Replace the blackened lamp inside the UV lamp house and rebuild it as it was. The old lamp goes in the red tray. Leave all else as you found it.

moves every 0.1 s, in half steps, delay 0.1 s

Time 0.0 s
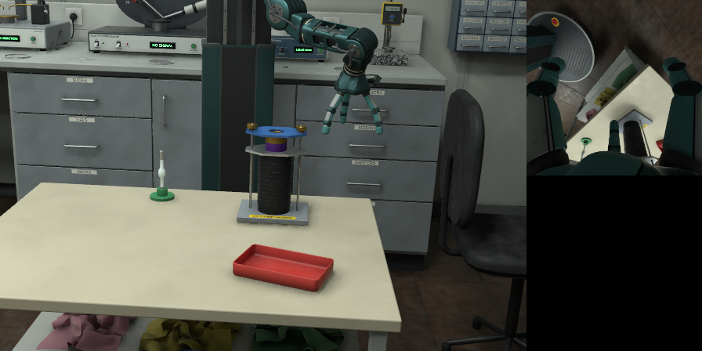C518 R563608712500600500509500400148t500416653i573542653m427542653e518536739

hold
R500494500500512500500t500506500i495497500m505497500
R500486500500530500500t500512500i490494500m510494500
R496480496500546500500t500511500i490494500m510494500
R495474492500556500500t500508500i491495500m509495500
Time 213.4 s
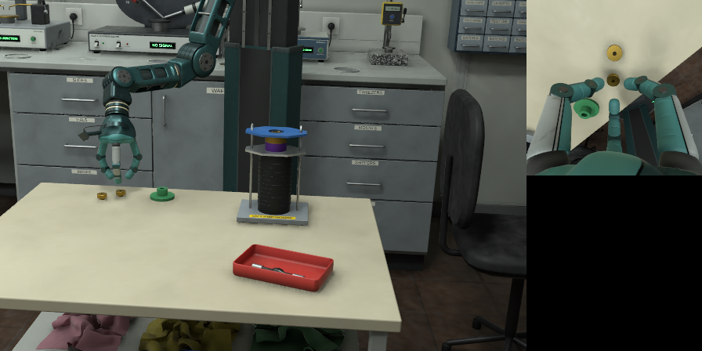C518 R411638678501600500490500600035t500474652i522513652m478513653e456571742

R503500501501500502500
hold
R500500500
R500502500
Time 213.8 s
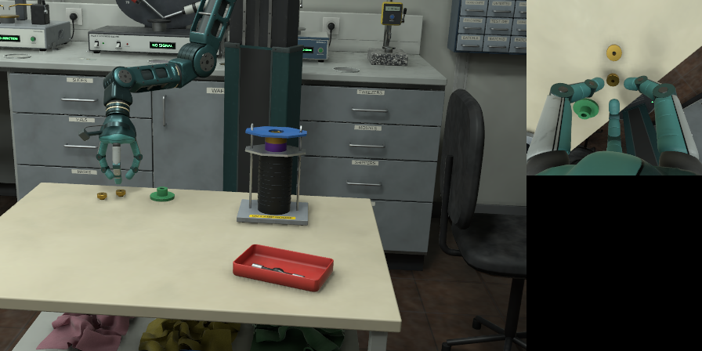C518 R412638679500600500490500600035t500474652i522513652m477513653e456571742

R502520499
R505538497
R503546498
R502540499
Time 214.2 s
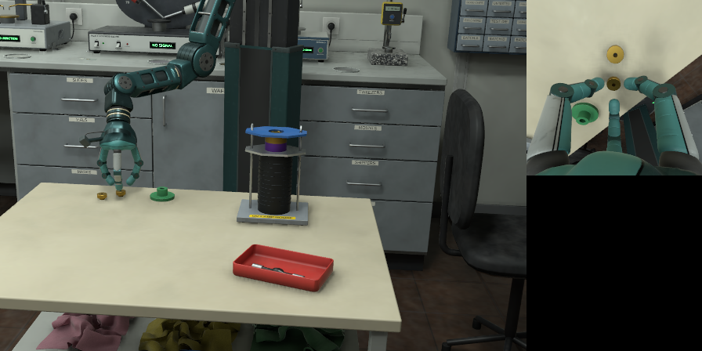C518 R412643678500600501490499600035t500474652i522513652m477513653e456570741

R500524500
hold
hold
hold
R501502502499502498500t500503500i498499500m503498500
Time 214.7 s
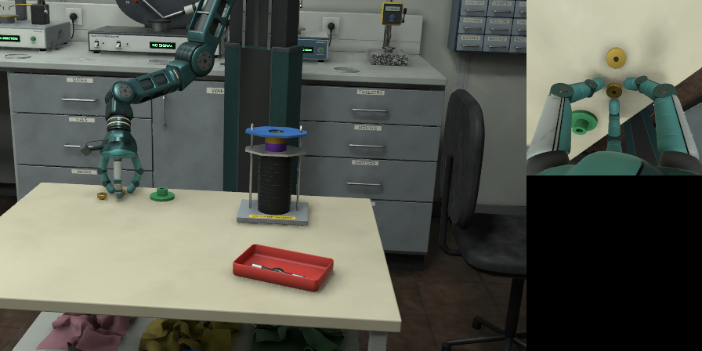C518 R412647678500600500490499600035t500474652i522513652m477513653e455570740

R501504502t500505500i496498500m505497500
Rt500505500
Rt500505500i496498500m505497500
Rt500505500i496498500m505497500
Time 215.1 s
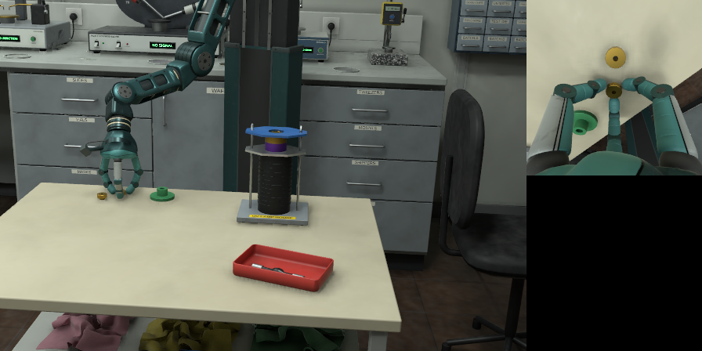C518 R412648679501600500491500600027t500478652i520511652m481511653e455570740

Rt500505500i496498500m505497500
Rt500500499i496498500m501499499
Rt500505497i495497497m507496496
Rt500510496i489494494m513493493
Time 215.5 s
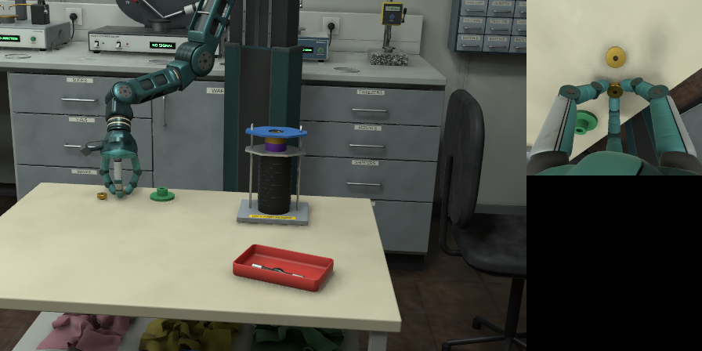C518 R412647679501600500491500600022t500481653i517510653m484509653e455570740

Rt500514494i484491491m518490490
R500496500
R500478500i484491491m516491491
R500458500
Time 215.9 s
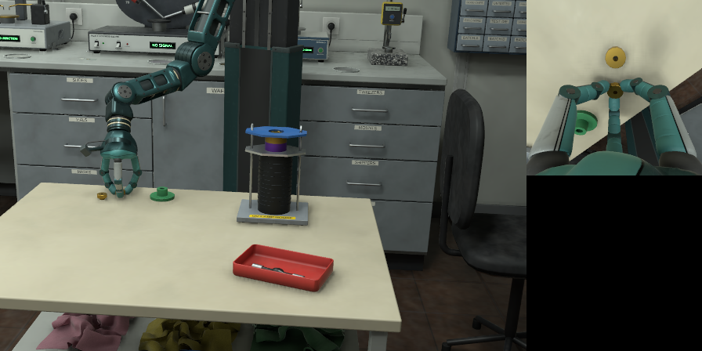C518 R412647679501600500491500600018t500483652i516510652m485508652e455570740

R500450500
R500454500
R500472500500500500500
hold
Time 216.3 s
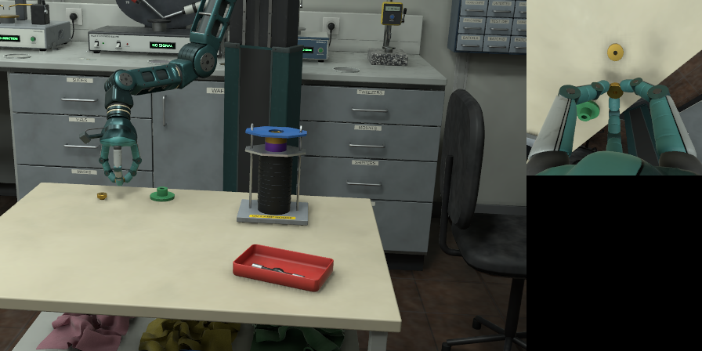C518 R412638679500600500491500600018t500483652i516509652m485508652e457571742

hold
hold
hold
R500498500
R500490500e501492502
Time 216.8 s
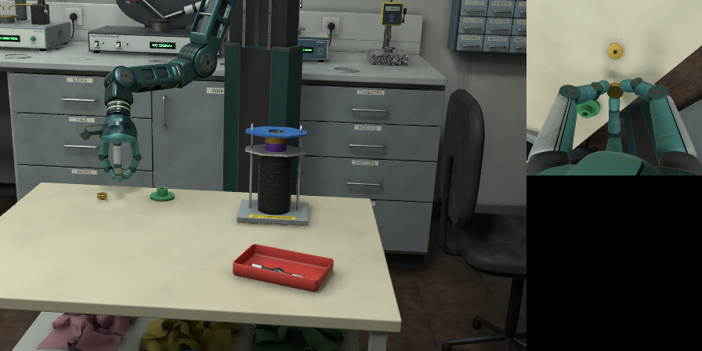C518 R412637679500600500491500600018t500483652i516509652m485508652e457571742

R500476500e501476502
R500460500e501462502
R500448500e501458502
R500450500e501458502
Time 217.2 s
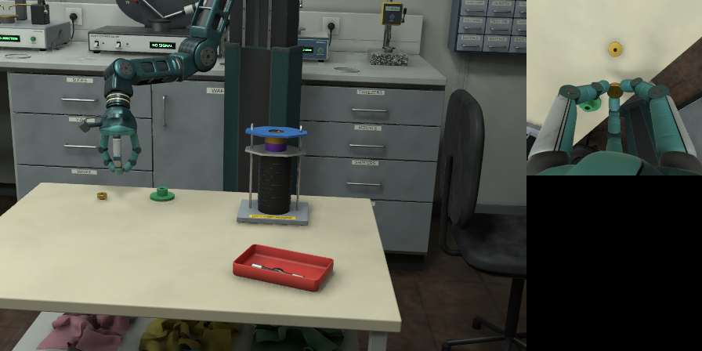C518 R412631679500600500491500600018t500483652i516509652m485508652e457567742

R500454500e501458502
R500458500e500458500
R500460500e500458500
R500458500e500458500
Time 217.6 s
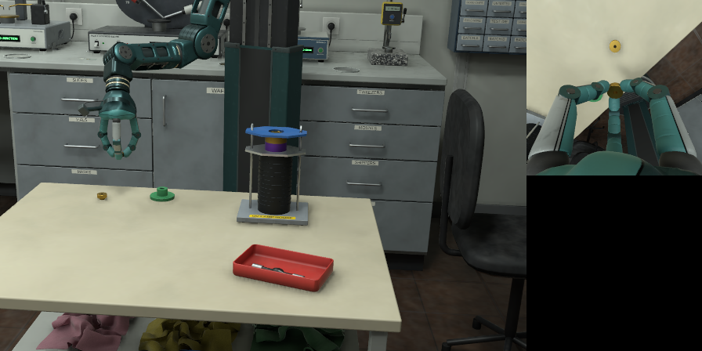C518 R412621679500600500491500600018t500483652i516509652m485508652e457558743

R500462500e500458500
R500472500e500458500
Re500474500
hold
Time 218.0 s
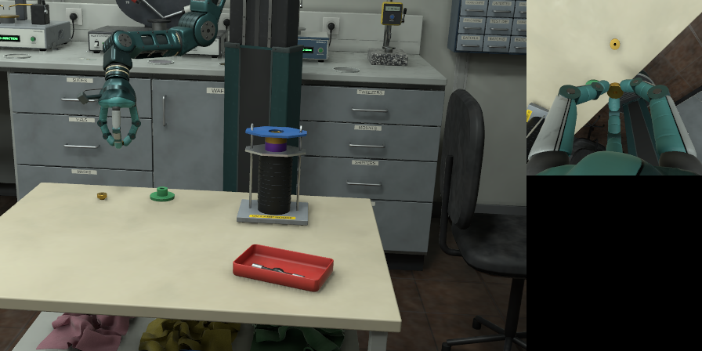C518 R412614679500600500491500600018t500483652i516509652m485508652e457549742

hold
hold
hold
R531488490500482500500
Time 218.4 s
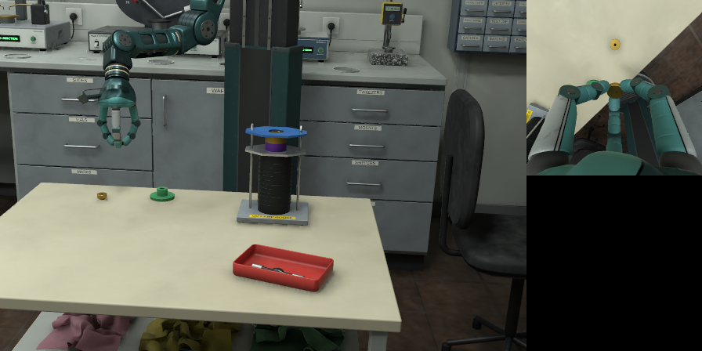C518 R412614678500600500491500600018t500483652i516509652m485508652e457548742

R562478479500464500500m516492491
R585472471500454500500m516492491
R593470469500448500500m516492491
R597468469500446500500m516492491
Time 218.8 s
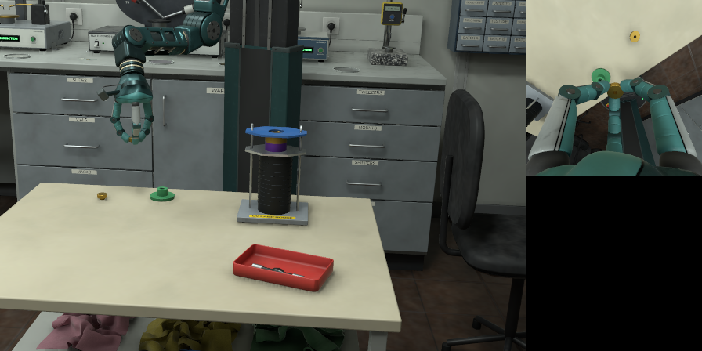C518 R425610674500600500466500594018t500483652i516509652m485508652e460549742

R594468468500446500500i484490490m516492491
R594470468500446500500m516492491
R594468468499446498500m516492492
R594468468501446497500i484491491m516492491
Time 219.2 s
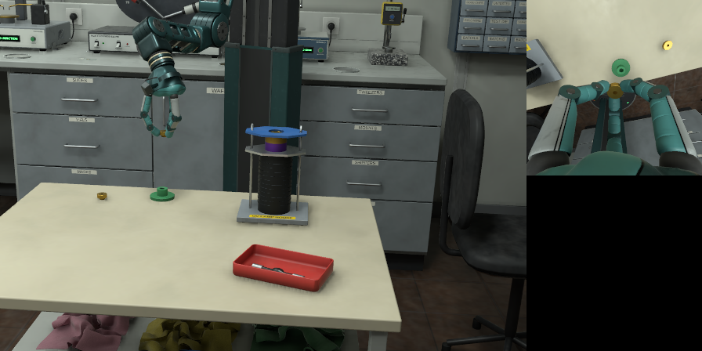C518 R445604668499600500432500573018t500483652i516509652m485508652e465549739

R594468468501446497500m516492491
R594470468500446500500m516492491
R594470468500446500500m516492491
R594468468502446499500m516493491
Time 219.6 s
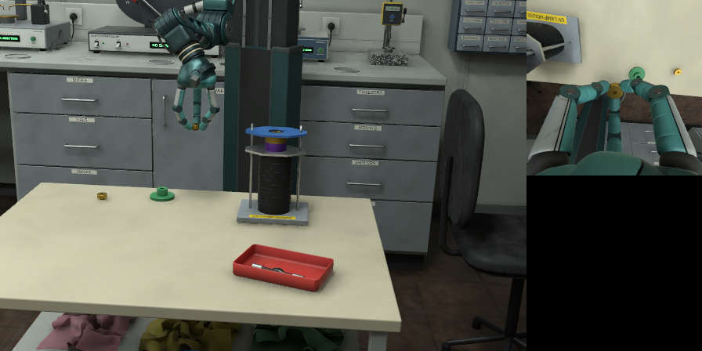C518 R465597661499600500409499542018t500483652i516509652m485508652e469547732

R594468468501446497500m516493491
R594468468499446498500m516493492
R593470469500448500500m516493492
R583472472500454500500m516493492
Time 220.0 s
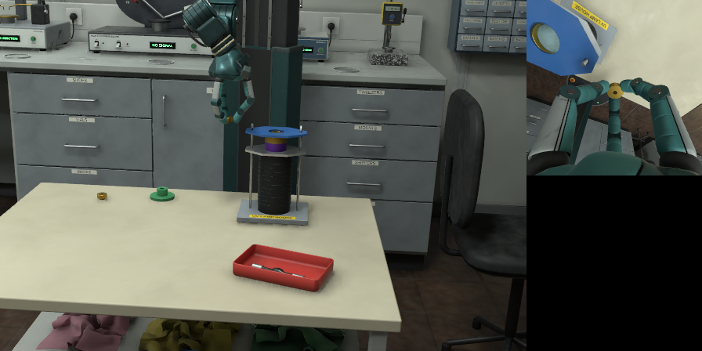C518 R485591654499600500400499503018t500483652i516509652m485508652e475542722

R566478479502462499500m516493491
R537486489501478497500m516493491
Rm516493492
R498500501m516493492
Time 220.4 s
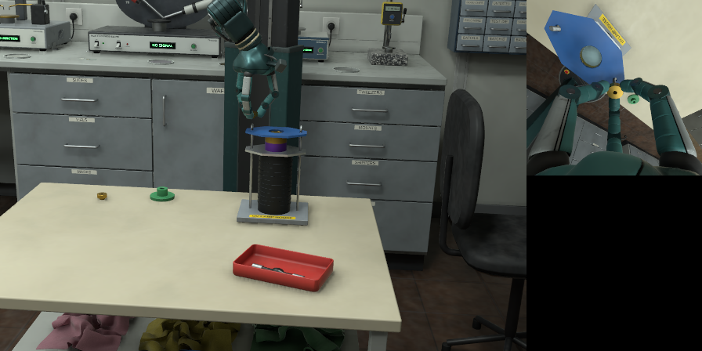C518 R497587650500600500402500480018t500483652i516509652m485508652e480536713

R498500501m516493492
Rm516493492
Rm516493491
R500502500500494500500m516493491
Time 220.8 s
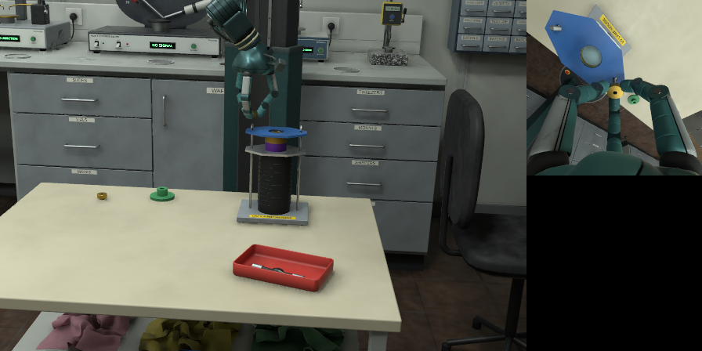C518 R497587651500600500402500481018t500483652i516509652m485509652e480536713

R500506500500484500500m516493491
R500508500500476500500m516493492
R501508502500472500500m516493492
R501510502498472501500m516493492
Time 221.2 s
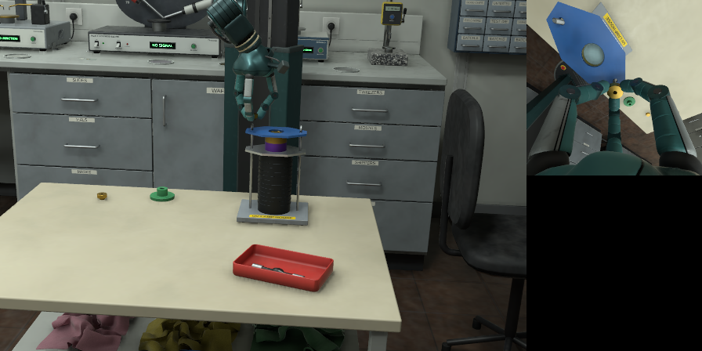C518 R497588651500600500405500469018t500483652i516509652m485508652e480535711

R499512503501478502500m516493492
R500514500501488502500m516493492
R500514500500496500500m516493492
R500516500m516493491
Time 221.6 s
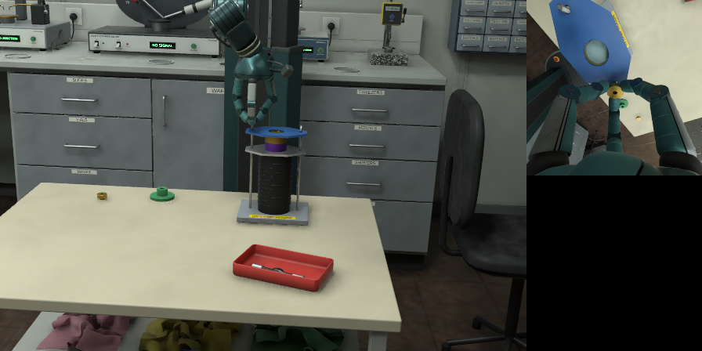C518 R497591651500600500410500456018t500483652i516509652m485509652e481533709

R498516501m516493491
R499512498m516493492
Rm516493492
R499504498500526500500m516493492
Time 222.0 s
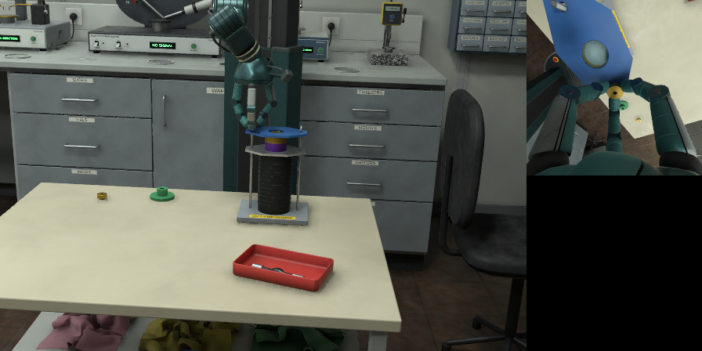C518 R497593651500600500410500456018t500483652i516509651m485508652e481533709

R499504498500572500500m516493492
R501504497500608500500m516493492
R501504497500622500500m516493492
R499504498498622501500m517493491
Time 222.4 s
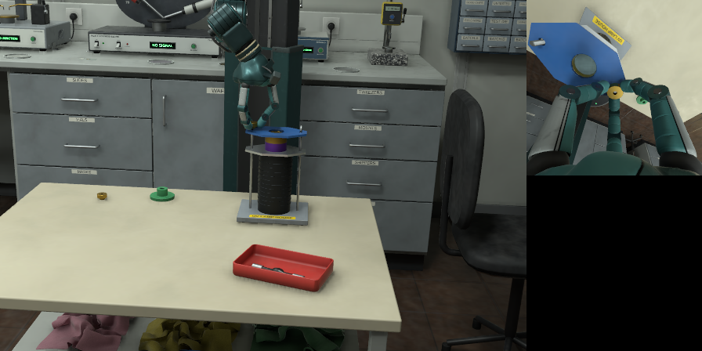C518 R497593651499600500400499509018t500483652i516509651m485509652e480539716

R499504498498622501500m516493491
R499504498497622499500m516493492
R499504498497622499500m516494492
R499502498497596499500m516493492
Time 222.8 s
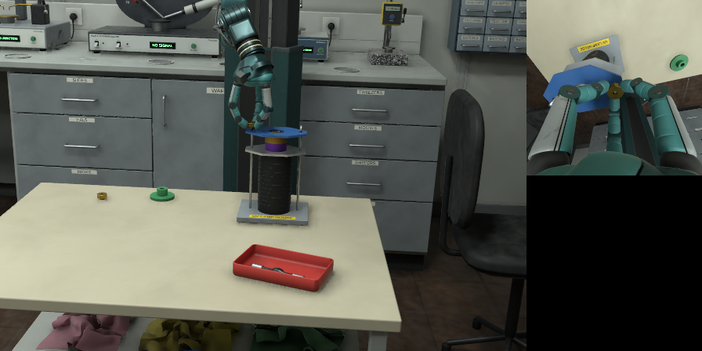C518 R497593651500600500443499582018t500483652i516509651m485508652e483546728

R499502498497550499500m516494492
Rm516494492
Rm516494492
Rm517494492
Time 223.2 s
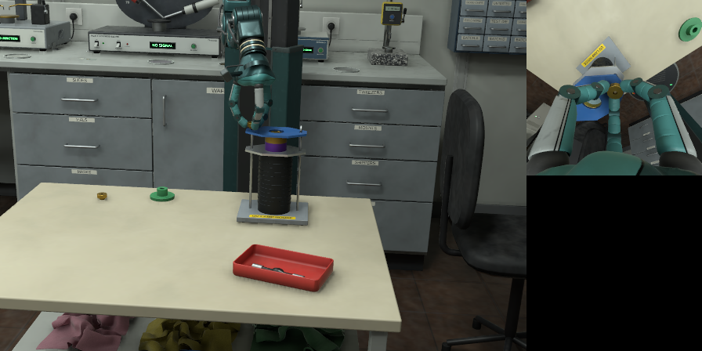C518 R497593650500600499472501596018t500483652i516509651m485509652e485548732

Rt500506497i492495496m509497496
R499500498t500501500i499500500m501500500
Rt500499500i501500500m499500500
Rt500498500i501501500m499501500
R500498500t500498500i501501500m499501500
R500494500t500497500i502501500m498501500
R498486501t500497500i503502500m497502500
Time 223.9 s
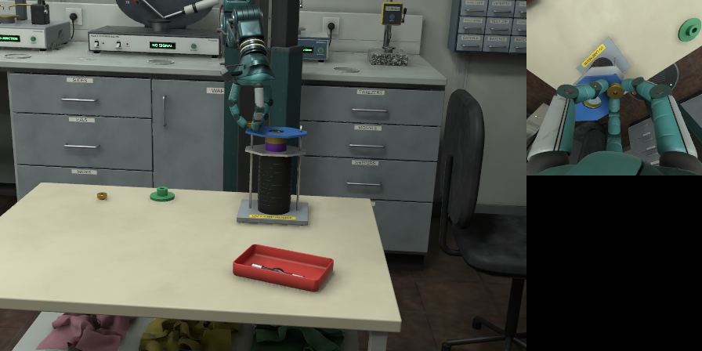C518 R497593650500600499472501596024t500480652i519511652m483510653e485548732

R498478501t500497500i502501500
R498478501
Rt500498500m499501500
hold
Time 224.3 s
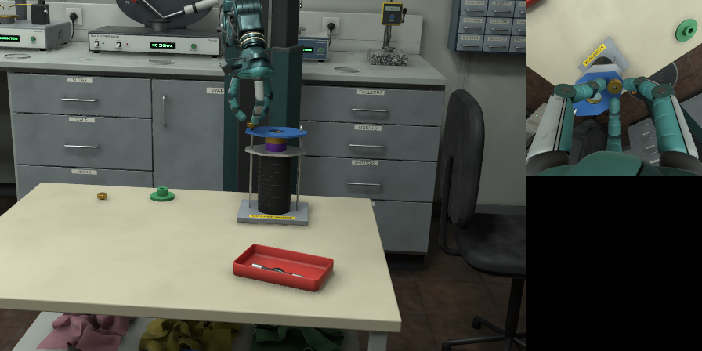C518 R497589650500600499472501596030t500477652i521512652m480512653e485548732

R500500500
hold
R500500500503480501500t500505500i497498500m505497499
R500500500503442501500
R500500500500412500500t500505500i496498500m505497500
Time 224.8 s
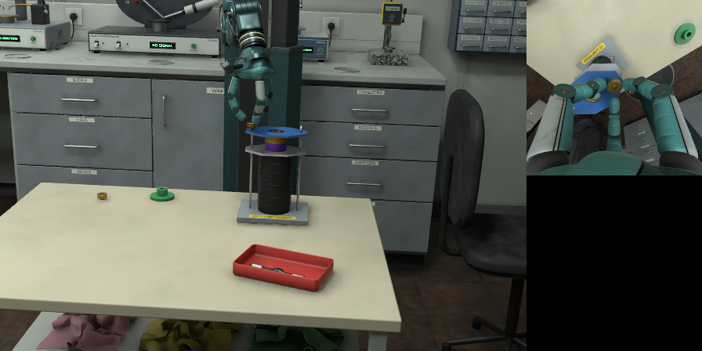C518 R497589651499600500462499593027t500478652i519511652m482511652e485547731

R499500498499400498500t500505500i496498500m504498500
R499500498500400500500i496498500
R499498498500400500500t500501500i499500500m501500500
R500500500500400500500t500506497i492495496m509495496
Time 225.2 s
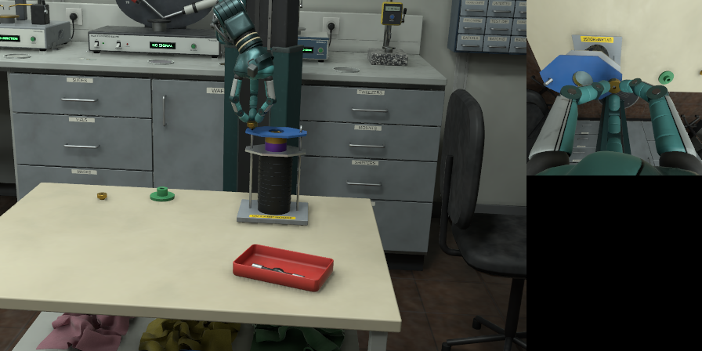C518 R497589651499600500411499546016t500484652i515509652m486508652e481544725

R500500500500400500500t500501500i499499500m501500500
R499498498502422499500t500504499i495497498m505497498
R499498498502462499500t500509496i489494494m511494494
R500500500500490500500t500498501i502501502m497502502
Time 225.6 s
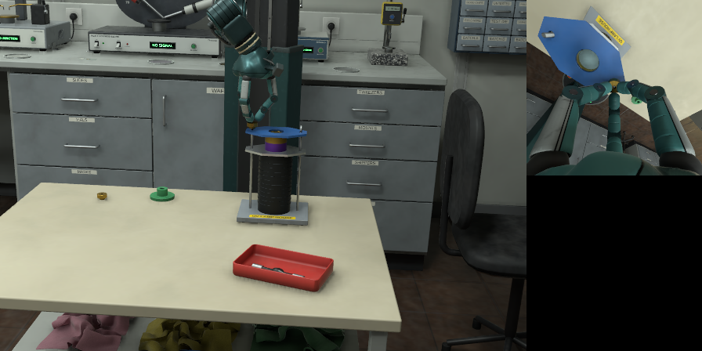C518 R497589650500600500401500486006t500488651i510506650m491505650e480538714

hold
hold
R500508500500468500500
R499516498500448500500
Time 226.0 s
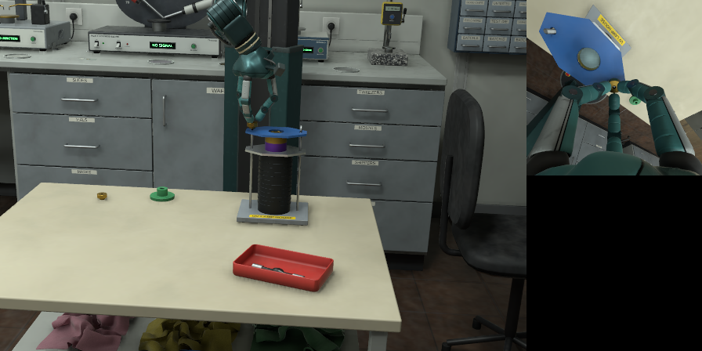C518 R497589651500600500402500483013t500485652i513507653m487507653e480537714

R499516498500500500500
R499512498500574500500
R500512500500614500500
R500512500500622500500
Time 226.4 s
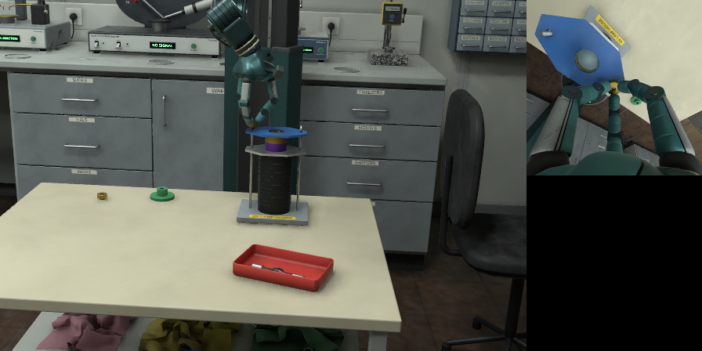C518 R497590650499600500400499498013t500485652i513508652m487508652e480537714

R500512500500622500500
R500512500499624498500
R500510500499624498500
R500506500497608499500
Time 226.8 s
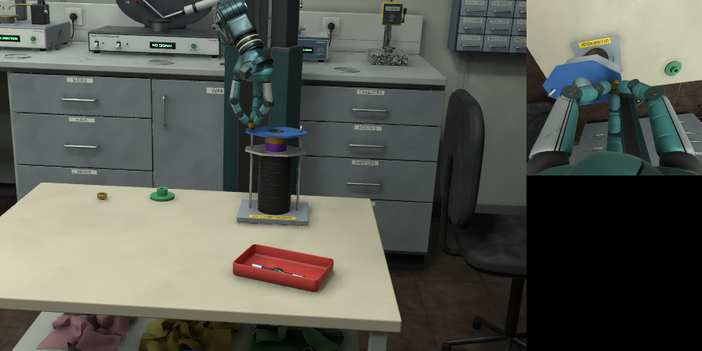C518 R497590651500600501434499575013t500485652i513508652m487508652e482545727

R500500500498526501500
R500492500500438500500
R499492498500392500500
R499494498499380498500
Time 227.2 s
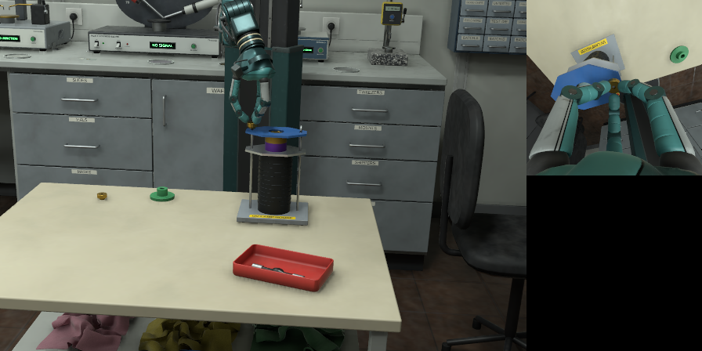C518 R497590651499600501434499575014t500485652i513508653m487508653e483547729

R499498498499378498500
R501500497500380500500
R501508497500380500500
R501514497500396500500
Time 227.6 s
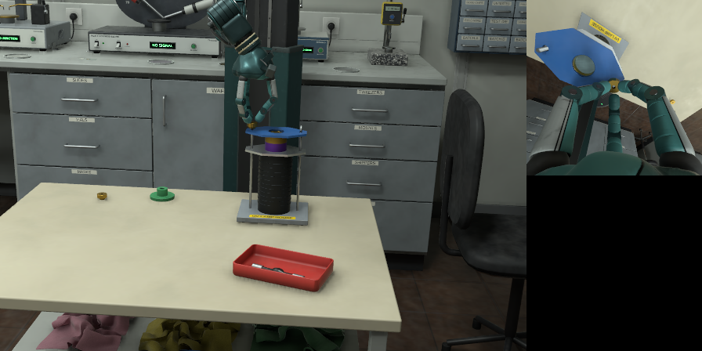C518 R497590651499600500400499498014t500485652i513508653m487508653e480540718

R499512498500476500500
R500512500500564500500
R498512501500612500500
R498512501500624500500m501499500
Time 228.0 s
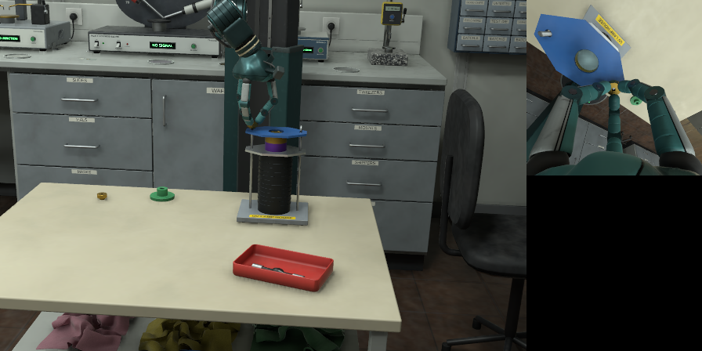C518 R497591650499600500400499497014t500485652i513508653m486508653e480537714

R500512500500624500500
R501510502499624498500
R501508502497624499500
R500506500497608499500t500499501
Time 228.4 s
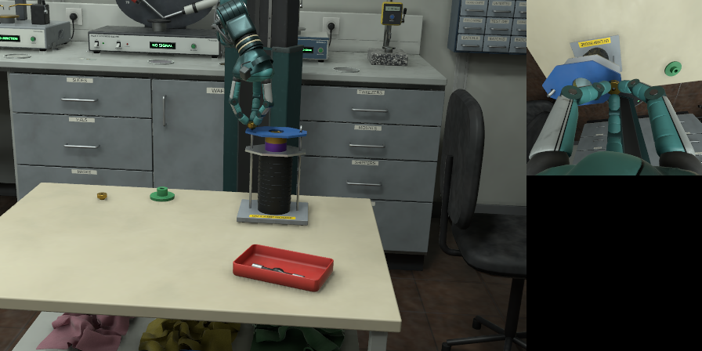C518 R497591651500600501434499575014t500485652i514508653m486508653e482545726

R502498499498528501500i499500500
R502490499500440500500
R499492498500392500500m501500499
R498494497497380499500
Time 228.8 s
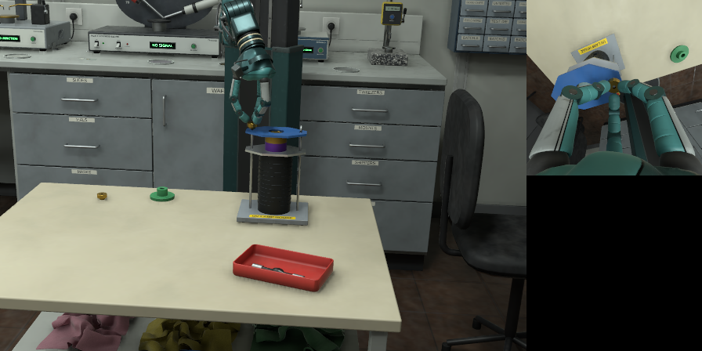C518 R497590651499600501434499575014t500484653i513508653m487507653e483547729

R499498498497378499500
R499500498499380498500m499500501
R501508497500380500500
R501514497502394499500
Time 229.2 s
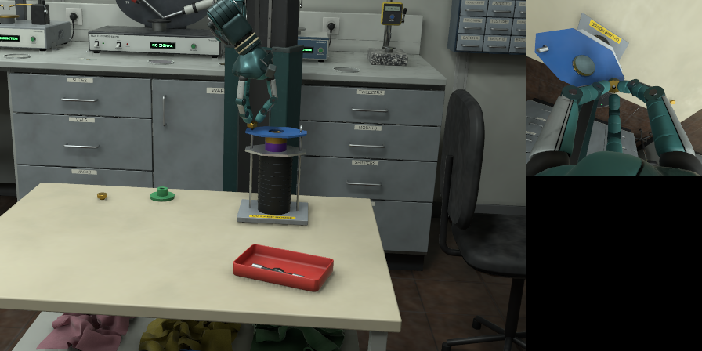C518 R497590651500600500400500498014t500484653i513507653m487508652e480540718

R502514499502476499500
R500512500500566500500t500501499
R499512503500612500500i501501500
R499512503500622500500
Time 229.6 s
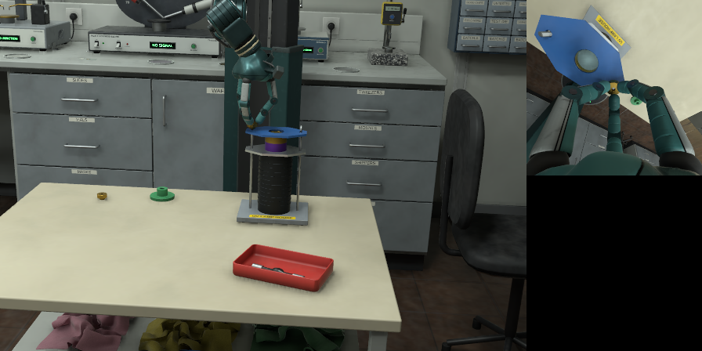C518 R497590650499600500400499497014t500484653i512507652m486508653e480537714

R501512502500624500500m501500500
R502512499500624500500i501501501
R502510499498624501500
R502506499497608499500t500502500
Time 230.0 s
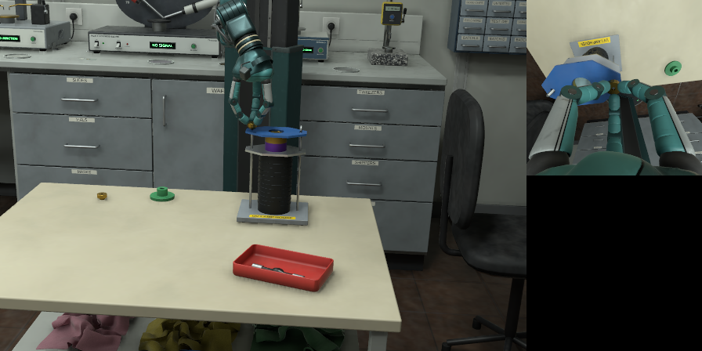C518 R497591651500600501434499575014t500484652i513507652m487508652e482545726

R502498499497528499500
R501490497498440501500
R499492498498392501500
R499494498497380499500
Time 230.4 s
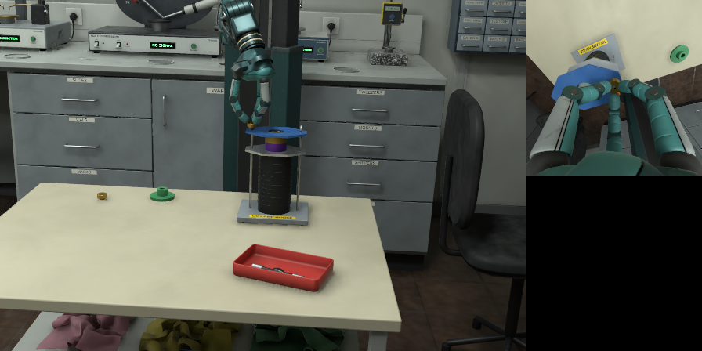C518 R497590651499600501434499575013t500486652i514508653m487507652e483547729

R499496498499378498500t500499500i499500500
R499498498499380498500
R501508497500380500500
R501516497500396500500
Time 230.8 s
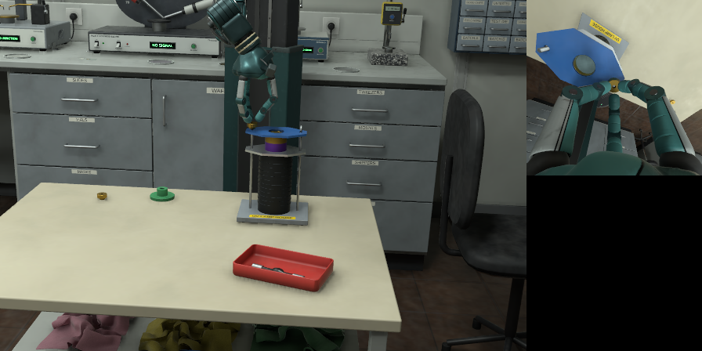C518 R497589651500600500400500498013t500485652i513508653m487507653e480540718

R501514497502476499500
R499512498500564500500
R498514501500612500500
R500512500500624500500m500500501
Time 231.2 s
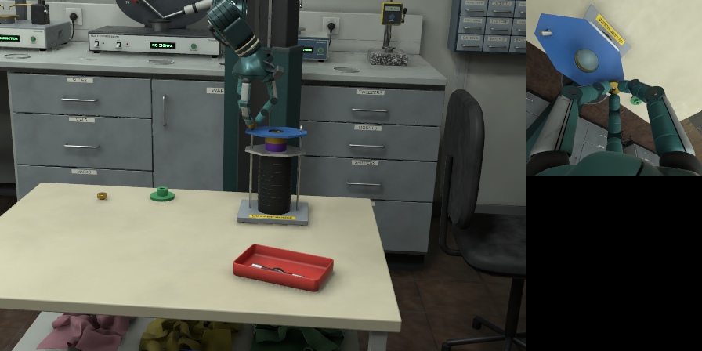C518 R497591650499600500400499497014t500485652i513508653m487507652e480537714

R500512500500624500500
R500512500498624501500i500500499
R500510500498624501500m499501501
R502508499497616499500
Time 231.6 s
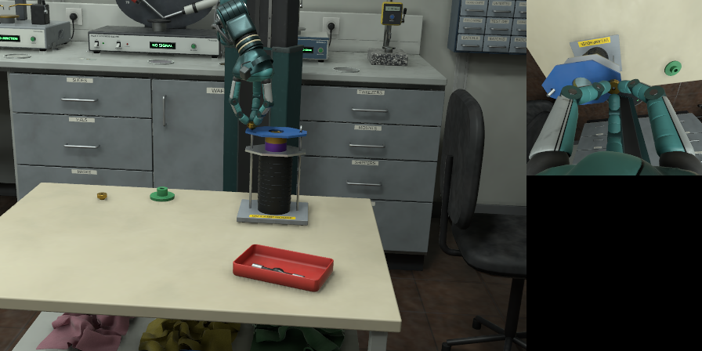C518 R497591651499600501434499575013t500485652i513508652m487507652e482545726

R501508497496576500500
hold
R499506498498508501500i500500501
hold
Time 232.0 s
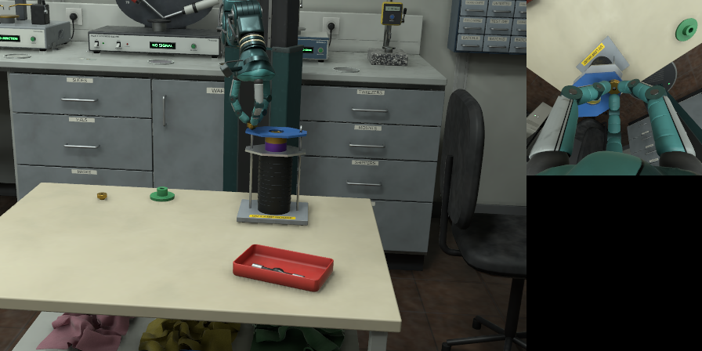C518 R497591651500600500472500596013t500485652i513508652m487508652e485547731

hold
R500500500500452500500t500499501m499501502
R500492500500404500500
R499492498499382498500
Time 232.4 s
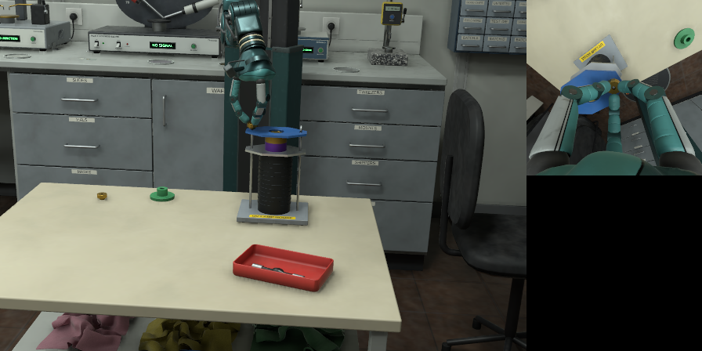C518 R497590651499600501451499587015t500484653i513508653m486508653e484547730

R498494497497380499500m501500499
R498496497499380498500
R501500497500380500500
R501508497500380500500t500501499
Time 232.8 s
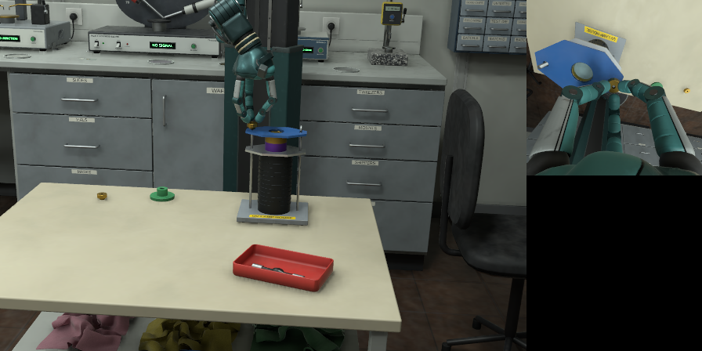C518 R497589651499600500402499520015t500484653i513508653m487508653e481542721

R502514499500394500500
R500514500500476500500
R498512501500564500500
R498512501500612500500
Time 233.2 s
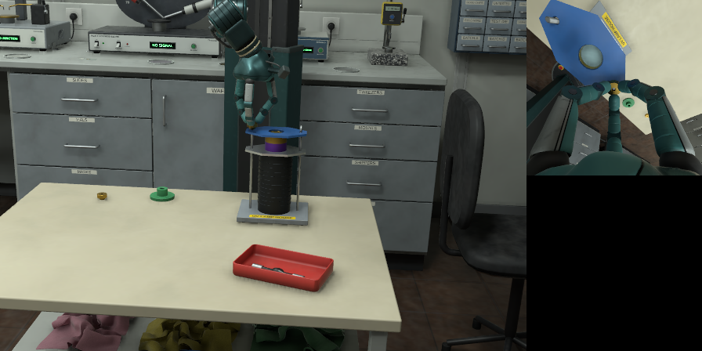C518 R497591650499600500403499477014t500485652i513508653m486508652e481535711

R498512501500624500500
R500512500499626498500
R500512500499624498500i500500499
R501510502498624501500t500500501m501500500
